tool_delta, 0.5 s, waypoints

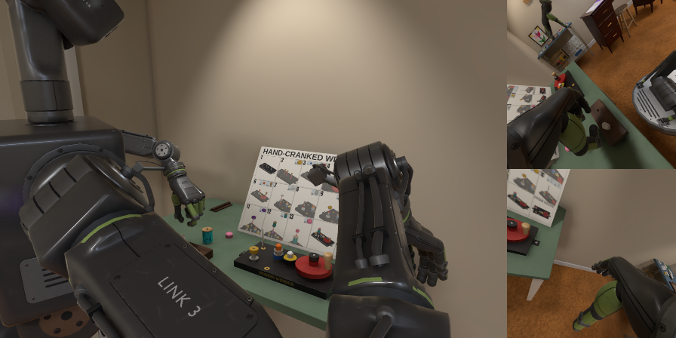R 213 296 440, -1 100 0, 84 1 54, 96, tips 15 -12 123, 21 106 124, 4 106 125, -13 107 122, -28 104 102. L -195 378 852, 0 100 -1, -71 1 71, 14, tips 17 -27 106, 17 -67 108, 7 -43 74, -10 -40 66, -22 -39 60. Base. Camera 1264, 0 24 97, 100 1 0

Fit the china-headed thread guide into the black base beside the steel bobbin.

R500500500t500500500i500500500r500500500l500500500 L507508516499501508499t500499500i500500500m500500500r500500500l500500500 B500500500
